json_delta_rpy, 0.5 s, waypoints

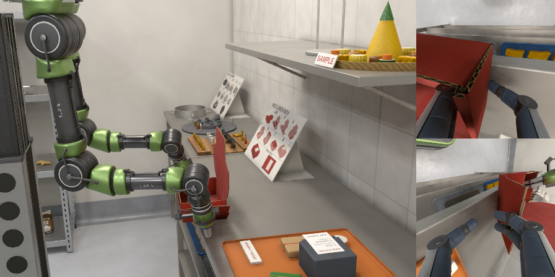R 479 -224 920, 24 74 -63, -1 65 76, 28, tips 0 -23 145, 12 22 146, -12 23 146. L 509 139 879, 32 -25 -91, 13 97 -22, 4, tips 0 10 142, 12 -10 144, -12 -11 145. Base. Camera 195 -1541 1571, 21 94 -27, 97 -23 -3

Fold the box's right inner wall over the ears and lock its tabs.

{"right": {"position": {"x": 6.2, "y": 67.0, "z": 33.1}, "rotation": {"roll": -0.2, "pitch": 0.0, "yaw": -0.1}, "grip": 0.24, "thumb": {"thumb_x": 0.0, "thumb_y": -0.5, "thumb_z": 0.0}, "index": {"index_x": 0.0, "index_y": 0.7, "index_z": 0.2}, "middle": {"middle_x": 0.0, "middle_y": 0.8, "middle_z": 0.2}}, "left": {"position": {"x": -1.4, "y": 0.6, "z": -6.7}, "rotation": {"roll": -0.1, "pitch": 0.3, "yaw": 0.0}, "grip": 0.00, "thumb": {"thumb_x": 0.0, "thumb_y": -12.1, "thumb_z": -5.0}, "index": {"index_x": 0.0, "index_y": 12.9, "index_z": -4.9}, "middle": {"middle_x": 0.0, "middle_y": 15.8, "middle_z": -7.0}}}
